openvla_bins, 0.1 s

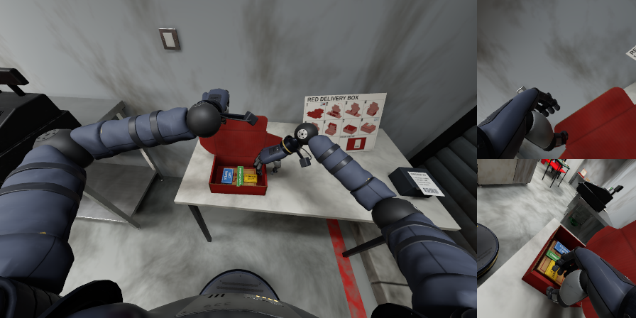R 117 55 660, 0 66 75, -100 -2 2, 32, tips 15 23 124, 21 70 125, 4 70 126, -12 71 122, -27 73 109. L -47 -159 547, 3 13 99, -5 99 -13, 44, tips 15 -17 124, 21 -76 125, 4 -77 125, -12 -77 122, -27 -79 109. Base. Camera 645, 0 -66 -75

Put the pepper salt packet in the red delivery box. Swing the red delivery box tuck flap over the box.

129 136 138 128 128 128 79 128 131 128 128 128 128 128 127 129 128 125 128 128 125 128 129 129 141 128 128 128 100 128 124 128 128 132 128 128 131 128 128 132 128 128 131 128 128 128 128
